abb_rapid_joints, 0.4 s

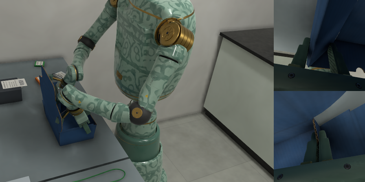R joints 30 23 -66 99 32 -95 102, 438 -105 49, 51 -7 -86, -13 -99 0, 2. L joints 33 18 -52 88 102 -133 100, 339 106 59, -39 -6 -92, 3 -100 5, 35. Torso joints 398. Base. Camera 731 1132 945, -44 -73 -52, -88 45 12
T_ROB_R: MoveAbsJ [30.4,23.4,-66.3,99.4,32.0,-95.4,102.4], vmax, fine, tool0;
T_ROB_R: g_MoveTo 2.0;
T_ROB_L: MoveAbsJ [33.4,18.4,-51.8,87.5,102.2,-133.1,100.3], vmax, fine, tool0;
T_ROB_L: g_MoveTo 34.9;
Set_torso [398.0];
Set_base [0.0,0.0,0.0];

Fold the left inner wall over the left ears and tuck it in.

T_ROB_R: MoveAbsJ [30.6,23.3,-66.4,98.8,32.4,-95.1,101.9], vmax, fine, tool0;
T_ROB_R: g_MoveTo 0.0;
T_ROB_L: MoveAbsJ [33.3,18.3,-51.8,87.3,101.9,-133.0,100.1], vmax, fine, tool0;
T_ROB_L: g_MoveTo 29.6;
